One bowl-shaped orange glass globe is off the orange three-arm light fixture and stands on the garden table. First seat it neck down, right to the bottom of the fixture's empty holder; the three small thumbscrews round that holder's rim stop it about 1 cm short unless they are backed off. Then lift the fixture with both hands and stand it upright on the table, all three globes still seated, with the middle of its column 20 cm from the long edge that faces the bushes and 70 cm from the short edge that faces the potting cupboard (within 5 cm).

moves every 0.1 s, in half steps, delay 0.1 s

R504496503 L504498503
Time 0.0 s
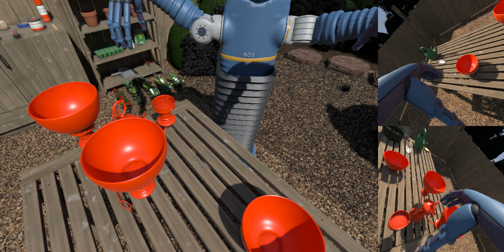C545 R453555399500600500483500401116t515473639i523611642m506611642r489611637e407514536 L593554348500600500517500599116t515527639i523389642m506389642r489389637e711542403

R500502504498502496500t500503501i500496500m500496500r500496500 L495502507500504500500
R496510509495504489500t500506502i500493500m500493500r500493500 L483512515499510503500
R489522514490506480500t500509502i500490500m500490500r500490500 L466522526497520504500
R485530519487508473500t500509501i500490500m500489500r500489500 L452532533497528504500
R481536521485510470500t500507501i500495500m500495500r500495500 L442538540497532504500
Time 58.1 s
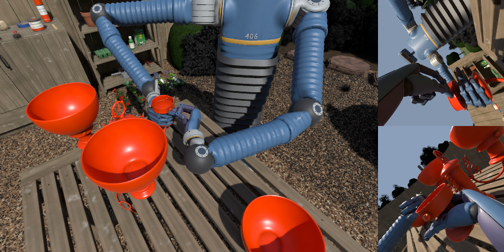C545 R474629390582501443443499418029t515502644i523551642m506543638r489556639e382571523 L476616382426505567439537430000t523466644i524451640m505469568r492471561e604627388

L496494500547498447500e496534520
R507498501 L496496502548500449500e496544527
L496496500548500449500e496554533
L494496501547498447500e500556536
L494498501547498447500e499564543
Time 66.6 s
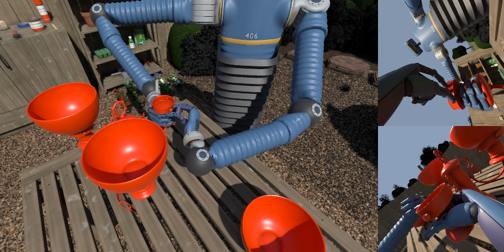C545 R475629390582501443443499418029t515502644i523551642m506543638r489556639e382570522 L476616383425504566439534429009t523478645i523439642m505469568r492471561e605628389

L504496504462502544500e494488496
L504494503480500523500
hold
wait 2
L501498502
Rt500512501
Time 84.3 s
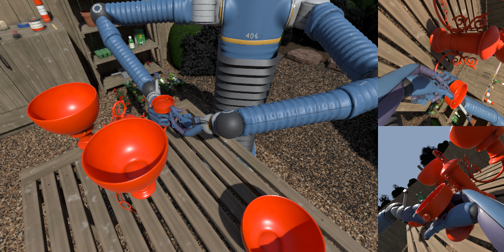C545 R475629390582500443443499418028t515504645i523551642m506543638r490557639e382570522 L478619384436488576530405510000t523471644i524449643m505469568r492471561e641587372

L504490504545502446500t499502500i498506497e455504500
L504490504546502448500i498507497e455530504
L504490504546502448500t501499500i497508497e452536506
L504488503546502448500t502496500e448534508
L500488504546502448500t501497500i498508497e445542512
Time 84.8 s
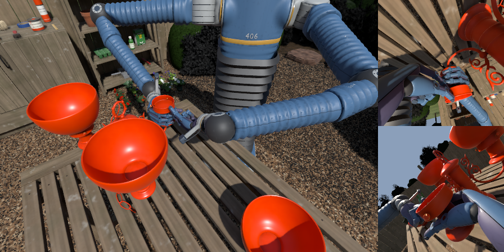C545 R475629390582501443443499418028t515504645i523551642m506543638r490557639e382571522 L478618384431489571484406469000t522474645i522451642m505469568r492471561e632589372

L499488503546500448500t501495499i500507497e445534510
L499492503540500455500t501493499e453516508
L499492503530500467500t501492499i501507497e460502504
L501494502518500482500t501492499e470498502
L501496502508500494500
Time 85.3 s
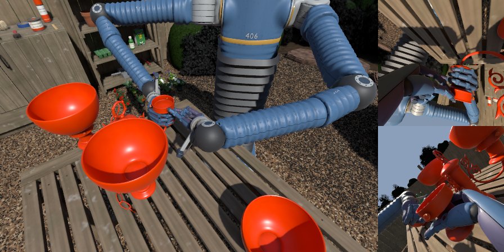C545 R475629390582500443443499418028t515504645i523551642m506543638r490557639e382570522 L477617384427493568451436441000t523471644i525450643m505469568r492471561e621594373

Lt501494500i496509496
hold
hold
Lt501508500i501490500
L501496502t501513500i501491499
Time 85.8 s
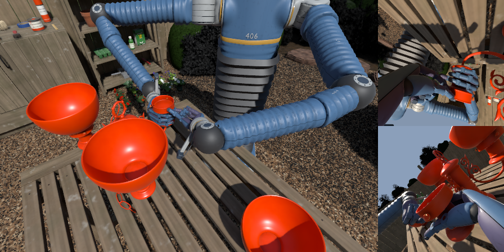C545 R475629390582500443443499418028t515504645i523551642m506543638r490557639e382570522 L477617384427492568451437440000t523472644i524450642m505469568r492471561e621594373

Lt501517500
Lt500507500i501492500
Lt499498500i499496501
Lt499492500i499498501
Li498501500
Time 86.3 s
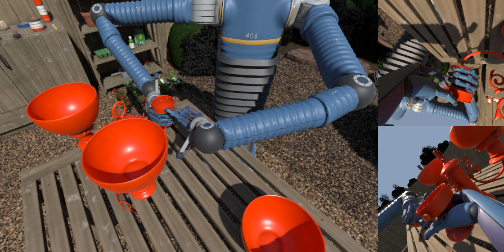C545 R475629390582500443443499418028t515504645i523551642m506543638r490557639e382570522 L477617384427492568451436440012t523481645i524438642m505469568r492471561e621594373

Li499501500
hold
hold
L503498501486500516500
L503500501470500533500
L503502501453500553500
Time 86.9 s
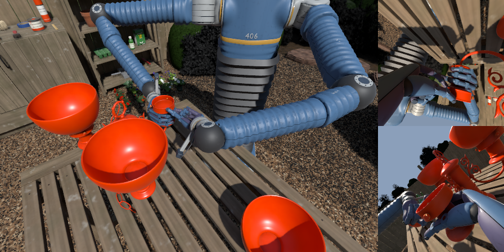C545 R475629390582500443443499418028t515504645i523551642m506543638r490557639e382570522 L477617384428491569459426447009t523478645i523439642m505469568r492471561e623595373

L504504500440500568500
L504504500433500576500e555538506
L504502498433498576500
L502502499433498576500
L499504498432500579500e539576525
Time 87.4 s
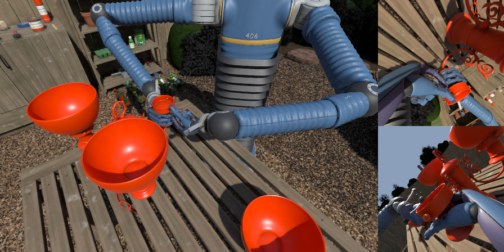C545 R475629390582500443443499418028t515504645i523551642m506543638r490557639e382570522 L478618384436488576519402501008t523478645i523439642m505469568r492471561e637606376

L497502499432500579500
L497502499434498578500
L496502497434498578500
L496500497434498578500
L495498498435498575500e469634576
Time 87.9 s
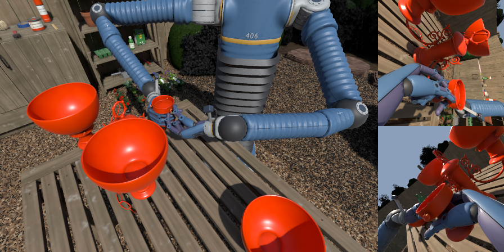C545 R475629390582501443443499418028t515504645i523551642m506543638r490557639e382570522 L477620383443495582574453549008t523478645i523439642m505469568r492471561e641633388

L496498497438498573500
L496494497440500572500
L497494499442500572500
L497492499440500572500e395592599
L497492499438502573500e386566589
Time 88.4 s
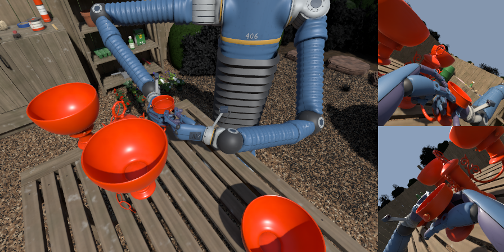C545 R475629390582500443443499418028t515504645i523551642m506543638r490557639e382570522 L476620382442506581577535552008t523478645i523439642m505469568r492471561e624663411

L499492498438502573500e401532556
L501492502440502572500e434496511
L503490501439502571500e462466472
L503488501437500572500e471448452
L503488501436500574500e474434439
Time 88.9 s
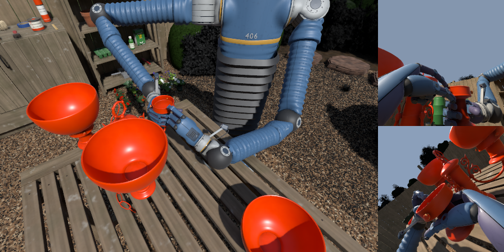C545 R475629390582500443443499418028t515504645i523551642m506543638r490557639e382570522 L475619381438512578540590519008t523478645i523439642m505469568r492471561e610664415

L504488503435502575500e478418428
L504490503433502576500e479404423
L504490504431500577500e481396422
L505490506429500578500e479400432
L506492508429500578500e478408446
